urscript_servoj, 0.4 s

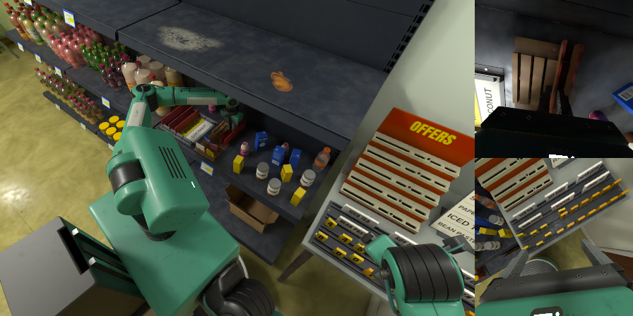R joints 135 85 -83 132 -73 113 -120, 357 -410 372, 41 -9 -91, -21 -98 0, 110. L joints 84 56 -91 93 86 -84 47, 618 360 38, 0 0 -100, 16 -99 0, 14. Torso joints 445. Base. Camera 39 -248 916, 43 41 -81, 71 -70 2
servoj([2.3520, 1.4916, -1.4483, 2.3095, -1.2763, 1.9646, -2.0930]) # right
rq_move(0) # right
servoj([1.4655, 0.9697, -1.5883, 1.6195, 1.5088, -1.4661, 0.8161]) # left
rq_move(223) # left
set_torso([0.445])
set_base([0.000, 0.000, 0.0000])

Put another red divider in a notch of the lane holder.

servoj([1.4656, 0.9697, -1.5880, 1.6178, 1.5095, -1.4675, 0.8055]) # left
rq_move(255) # left
set_base([0.000, 0.000, -0.0001])
